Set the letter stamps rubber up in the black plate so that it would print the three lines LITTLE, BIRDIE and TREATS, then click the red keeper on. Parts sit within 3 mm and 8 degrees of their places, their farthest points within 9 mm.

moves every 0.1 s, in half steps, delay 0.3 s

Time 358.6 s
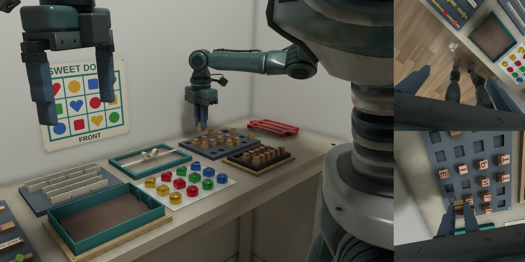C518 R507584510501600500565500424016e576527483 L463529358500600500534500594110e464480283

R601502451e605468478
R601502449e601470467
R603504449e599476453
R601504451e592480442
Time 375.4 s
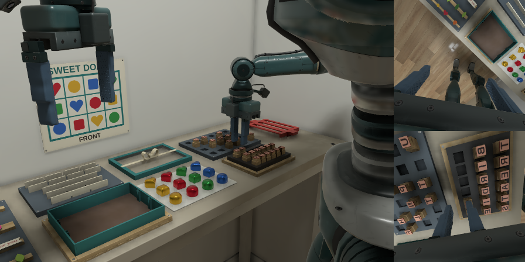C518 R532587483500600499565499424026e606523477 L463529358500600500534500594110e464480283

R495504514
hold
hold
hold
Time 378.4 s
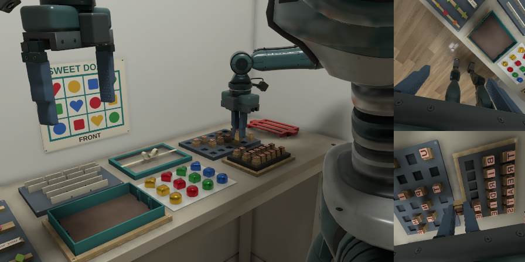C518 R535584486501600500565499424017e607520479 L463529358500600500534500594110e464481283

R500526498
R500516500500500502500
R500508500
hold
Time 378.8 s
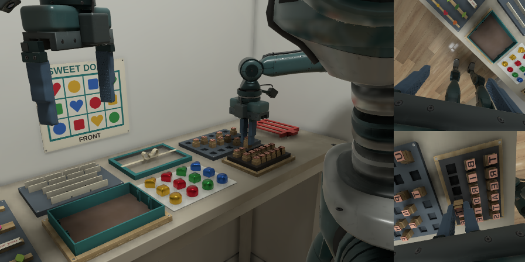C518 R539588481501600500565499424017e612520476 L463529358500600500534500594110e464481283

hold
hold
R500502500
R500508502
R500514502
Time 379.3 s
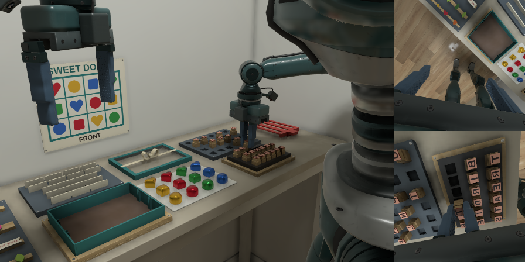C518 R539590481500600500565500424017e612521475 L463529358500600500534500594110e464481283

R500518500
R500518498
R500514500
R500510500
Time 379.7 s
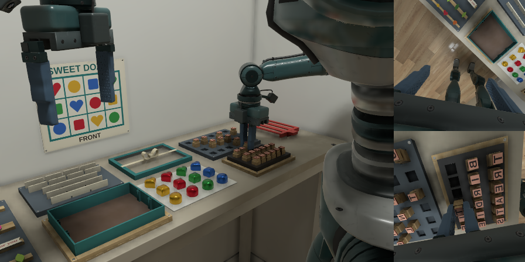C518 R539592481500600500565500424017e612521475 L463529358500600500534500594110e464481283

R500506500500500500510
hold
hold
hold
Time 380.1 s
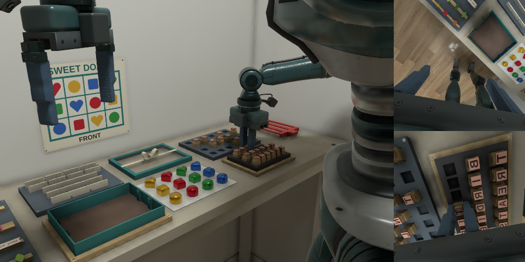C518 R539595481500600500565499424017e612523474 L463529358500600500534500594110e464481283

R500498500
R500490500
R500478500
R500468504
R499464512
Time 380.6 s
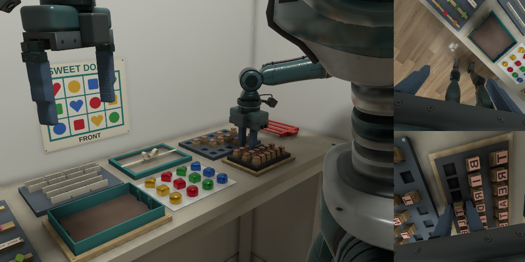C518 R539595481500600500565500424027e611523474 L463529358500600500534500594110e464481283

R491474535
R482490563
R476502584e466502519
R476508586
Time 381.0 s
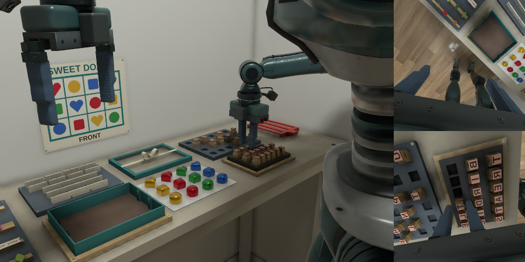C518 R539589482500600500565500424027e612520476 L463529358500600500534500594110e464481283

R484508563
R491506537
R497504514
hold
